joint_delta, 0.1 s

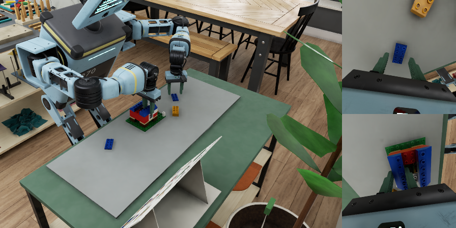R joints 122 12 -95 101 91 -85 1, 435 17 91, 0 1 -100, -100 3 0, 31. L joints 116 64 -97 126 82 -83 19, 406 281 49, 0 0 -100, -70 -72 0, 54. Torso joints 365. Base. Camera 1175 -880 938, -45 66 -60, 81 59 4

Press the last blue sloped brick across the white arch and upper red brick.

R489498491495494506497470 L501499501497502500497500 T499 B500500500
